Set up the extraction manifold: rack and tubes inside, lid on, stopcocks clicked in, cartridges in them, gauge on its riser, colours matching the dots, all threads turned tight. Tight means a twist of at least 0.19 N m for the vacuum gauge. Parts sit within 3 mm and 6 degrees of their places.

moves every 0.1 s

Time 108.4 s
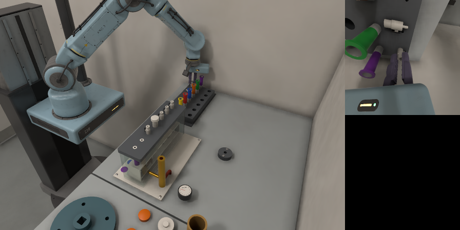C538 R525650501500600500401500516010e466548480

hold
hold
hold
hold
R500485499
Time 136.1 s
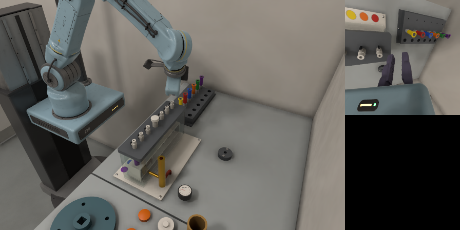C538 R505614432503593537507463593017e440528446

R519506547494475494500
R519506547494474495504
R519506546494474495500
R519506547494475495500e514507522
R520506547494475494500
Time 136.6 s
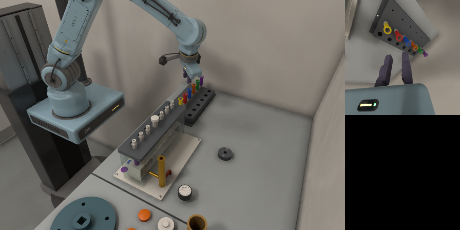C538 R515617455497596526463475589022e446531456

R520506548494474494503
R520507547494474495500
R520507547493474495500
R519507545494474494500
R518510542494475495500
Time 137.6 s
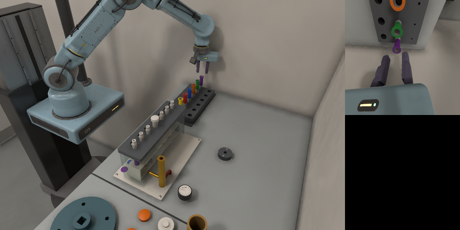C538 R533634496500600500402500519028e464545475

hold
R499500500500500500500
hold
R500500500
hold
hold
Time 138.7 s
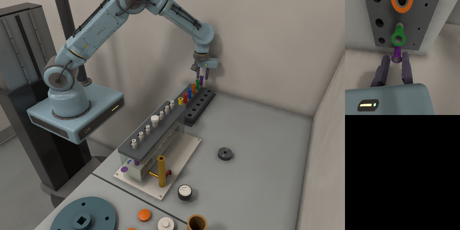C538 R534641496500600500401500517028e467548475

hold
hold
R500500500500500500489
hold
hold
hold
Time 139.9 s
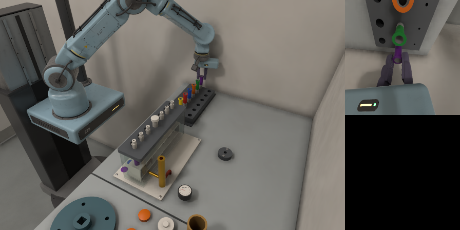C538 R534639496500600500402500518019e466548475

R496458493500507499500
R494455486500510500500
R489458476500511500500
R485464468500512500500e475478490
R481474462500511501500
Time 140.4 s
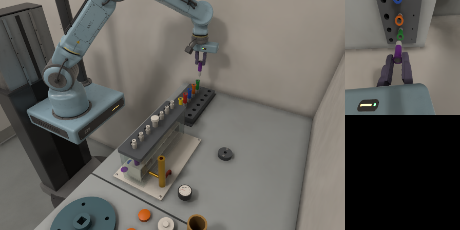C538 R529616485501600500407501536019e454536471

R480482458500511501500
R479488454500511500500
R478491454500510500500
R478492454500509500500
R478492454500509500500
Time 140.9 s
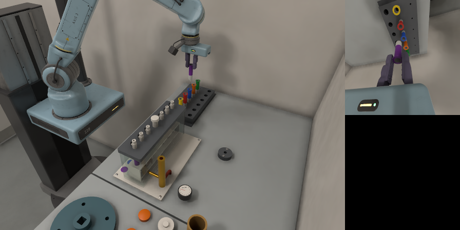C538 R517609461501600500416500553019e441528462

R478491455499510500500
R478491454499510501500
R479492454500509501500
R478492454500509500500
R478491454500510500500
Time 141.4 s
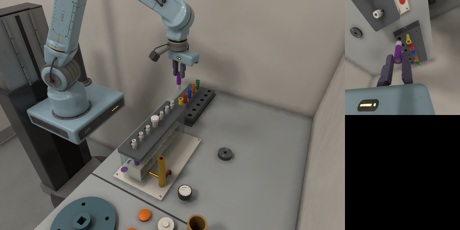C538 R504605436500600500427500568019e431523455

R478491454500510500500
R478492454500510500500
R478492453500510500500
R478491454500509500500
R478492454499509500500
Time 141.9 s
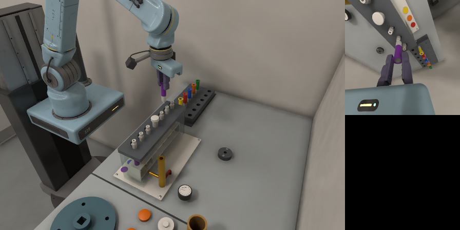C538 R492600410501600500441500581019e425521449

R478492454499510500500
R478492454500510501500
R479492454500510501500
R479492454500510500500e503503487
R479498456500509500500
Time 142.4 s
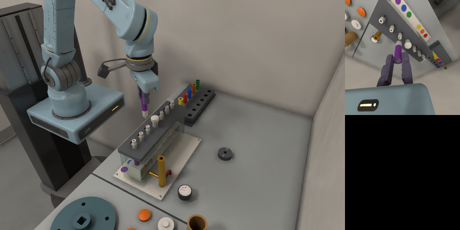C538 R479595385500600500458500591019e425522441

R481505461500508500500
R487514474500505500500
R494520488500503500500
R499514497499501500500
R500505499
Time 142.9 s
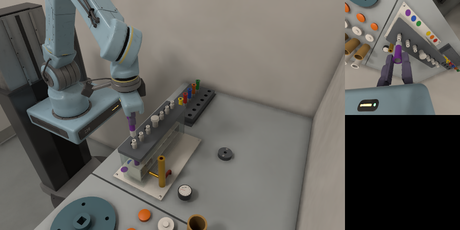C538 R473602373500600500465500594019e427525435

hold
R500500500
hold
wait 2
R500505500501500500500
R500509500
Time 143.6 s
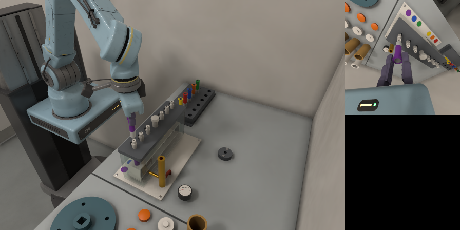C538 R473603373500600500465500594019e427525435

R500510500501500500500
R500509501
hold
R500502500
hold
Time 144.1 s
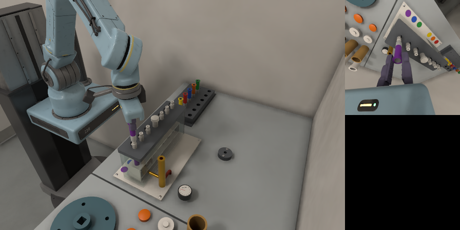C538 R473606373500600501465500594019e428526434

hold
R500500500500500500510
R500500500500500500508
hold
hold
R500497501
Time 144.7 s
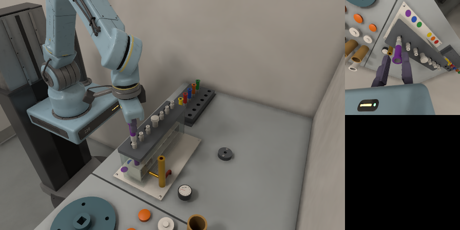C538 R473606373500600501465499594027e428526434

R499491502
R500483504
R503477507
R507482515
R511495524
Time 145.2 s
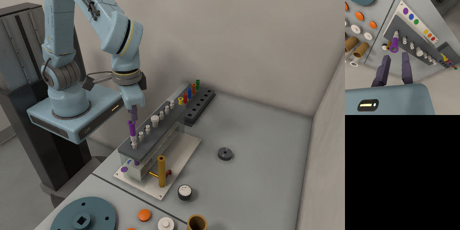C538 R474598377500600501465500594027e425524437

R516506534
R519513540
R520515543
R521516545
R521516545
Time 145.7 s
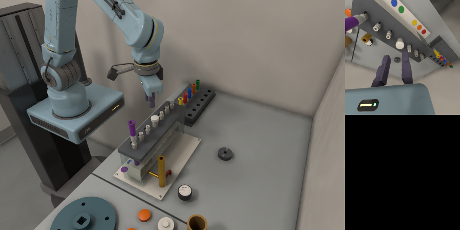C538 R485604398500600501465499594027e426522445

R521516545
R520515544
R520515544
R521516544
R521516545
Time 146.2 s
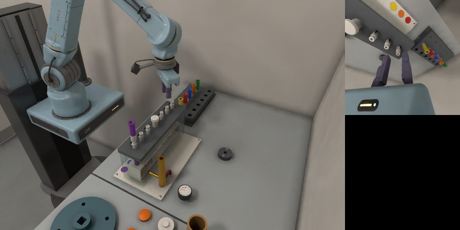C538 R497613423500600501465500594027e431523452

R521515545e516506517
R520515544
R521516545
R521516544499500500500
R521516545
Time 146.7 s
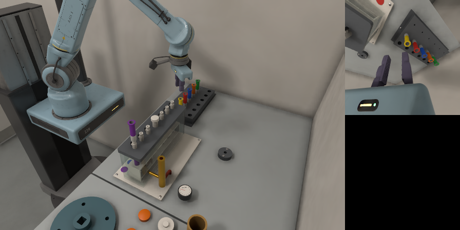C538 R507621445500600501465500594027e441527461

R521515545
R519515542
R517515538
R513517529
R508520517
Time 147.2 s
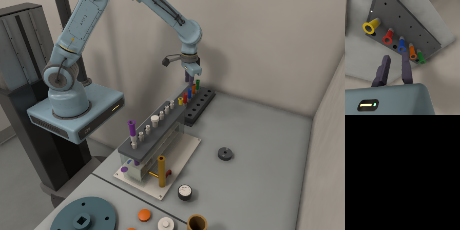C538 R519630469500600500465500594027e451534470

R504517508
R501508502
R500501500
hold
hold
hold
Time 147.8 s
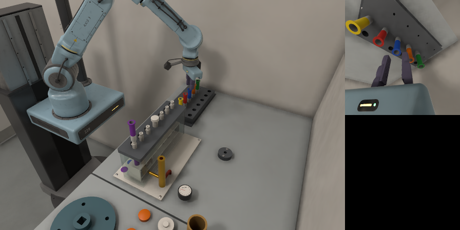C538 R520635471500600500465500594027e454536471

R500508500
R500515499
R500515498
R500511498
R501506498
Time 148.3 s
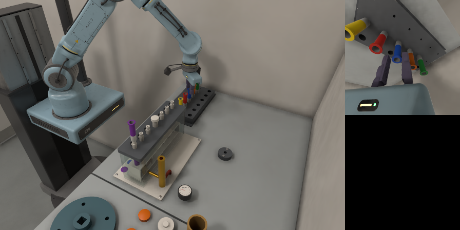C538 R520641470500600500465500594027e457538471

R501502499
hold
R500500501500500500490
hold
R500500500
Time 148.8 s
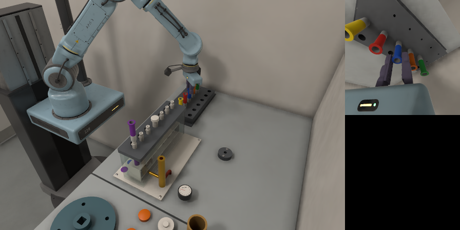C538 R520641470500600500465500594021e457538471

hold
R500500500500500500494
hold
hold
hold
R500485499
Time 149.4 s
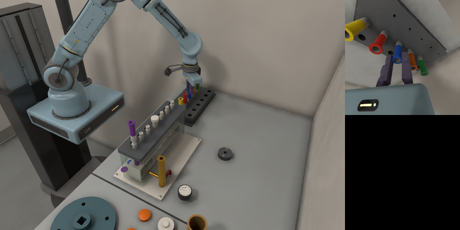C538 R520641470500600500465500594020e457538471

R499469498
R496457493
R495454487
R491456478
R486462470
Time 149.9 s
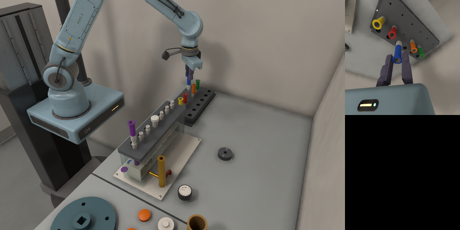C538 R517619464500600500465500594020e446530467

R483470463
R481477457
R480483455
R479486455
R479487454e484493490
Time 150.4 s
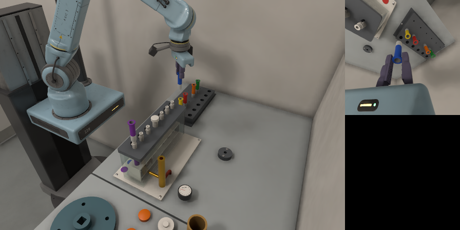C538 R507607442500600500465500594020e434524459

R479487454
R480487455
R479486454
R479487454
R479487454
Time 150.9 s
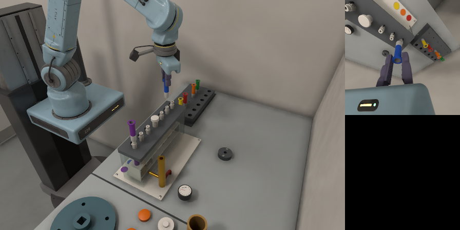C538 R495600417500600500465500594020e427521452

R479487453
R479487454
R479487455
R480489455
R481501458
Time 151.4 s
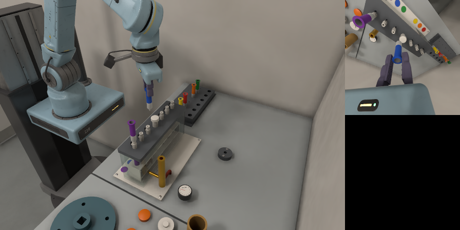C538 R483593391500600500465500594020e424522445

R484514465
R490522478
R496523491
R499514498
hold
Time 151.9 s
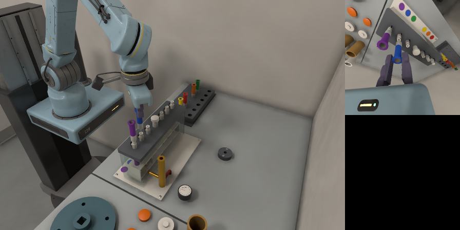C538 R478602381500600500465500594020e427524439

R499500500
hold
hold
hold
R501505500
R501510500
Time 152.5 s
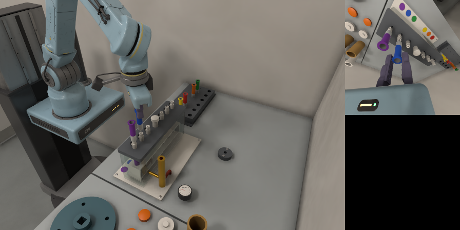C538 R478603381500600500465500594020e427524439

R500511500
R500508500
R500505500
R500502500
hold
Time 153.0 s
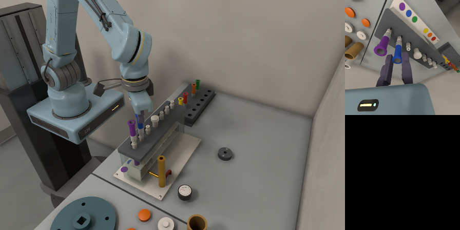C538 R478606381500600500465500594020e428525438

hold
R500501500500500500510
R500501500500500500507
hold
hold
R499496501
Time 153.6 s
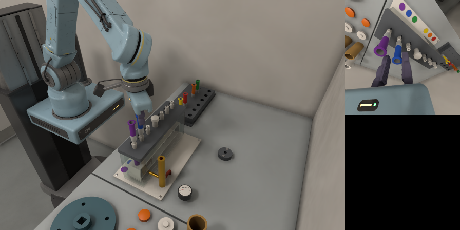C538 R478606381500600500465500594027e428525438

R499491502
R500483505
R503477508
R507481515
R512495524
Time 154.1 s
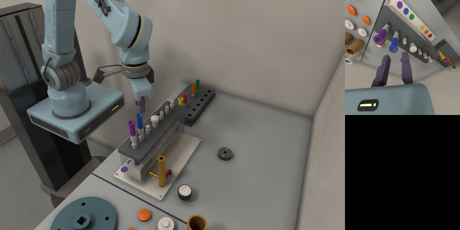C538 R479598385500600500465501594027e425523441

R517506534
R519511541
R521513544
R521514545e508500516
R521515546
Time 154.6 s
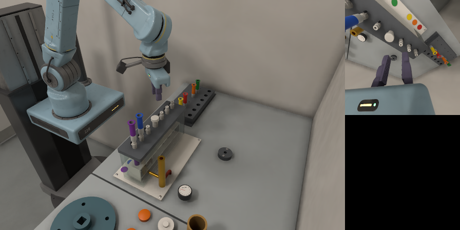C538 R490603406500600500465500594027e427522449

R521514545
R522514545
R522514545
R521514545
R521514545
